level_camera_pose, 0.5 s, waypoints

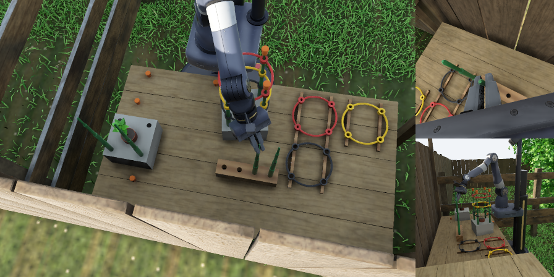R 71 1072 345, 30 80 -52, -86 0 -50, 6. Base. Camera 2087, -8 94 33, 100 8 0
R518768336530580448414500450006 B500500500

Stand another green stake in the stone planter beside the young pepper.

R516750337529580448413500451000
